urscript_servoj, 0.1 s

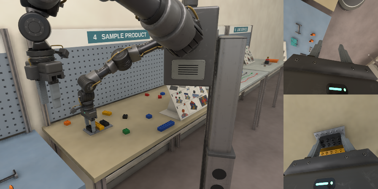R joints 72 -14 -131 29 -55 20 -91, 599 -48 25, 0 0 -100, 84 -55 0, 63. L joints 137 55 -136 117 -74 20 -147, 442 419 380, 0 0 -100, -93 36 0, 54. Torso joints 930. Base. Camera 53 870 575, 22 -92 -32, -97 -23 -3
servoj([1.2484, -0.2425, -2.2801, 0.5019, -0.9621, 0.3504, -1.5926]) # right
rq_move(110) # right
servoj([2.3886, 0.9592, -2.3711, 2.0464, -1.2895, 0.3420, -2.5569]) # left
rq_move(131) # left
set_torso([0.930])
set_base([0.000, 0.000, 0.0000])

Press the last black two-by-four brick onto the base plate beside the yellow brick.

servoj([1.2444, -0.2481, -2.2891, 0.4863, -0.9617, 0.3629, -1.5965]) # right
rq_move(133) # right
servoj([2.3842, 0.9573, -2.3714, 2.0439, -1.2870, 0.3405, -2.5571]) # left
set_base([0.000, 0.000, -0.0001])
